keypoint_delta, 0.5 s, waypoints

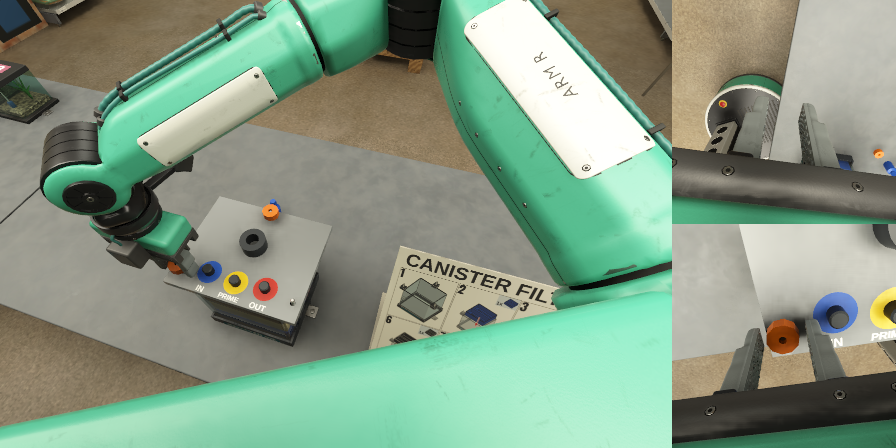R -245 439 222, 0 100 0, 96 0 -30, 38. L -557 318 172, 0 100 -1, 30 1 95, 28. Base. Camera 635, 0 83 56, 100 0 0

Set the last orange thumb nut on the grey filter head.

R464460527491500476511500526 L500500500 B500500500
